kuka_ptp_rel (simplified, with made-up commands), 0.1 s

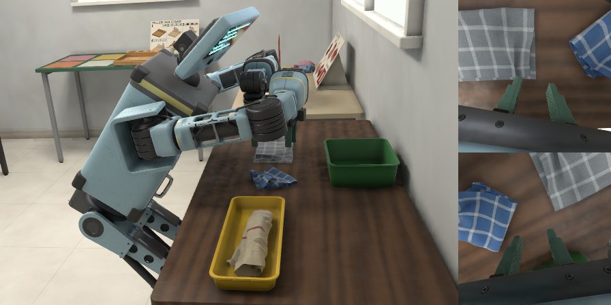R joints 135 11 -85 93 103 -96 -80, 473 12 101, -4 1 -100, 29 96 0, 40. L joints 140 27 -88 129 104 -89 85, 359 71 84, 4 0 -100, -29 -96 -1, 40. Torso joints 274. Base. Camera 477 -1510 645, -13 93 -35, 99 12 -6

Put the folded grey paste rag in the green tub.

R: PTP_REL {A1 -0.87, A2 -2.50, A3 -0.24, A4 -1.86, A5 -0.88, A6 0.27, A7 -2.66}
L: PTP_REL {A1 -0.42, A2 1.37, A3 -0.62, A4 0.84, A5 -0.80, A6 0.39, A7 2.36}
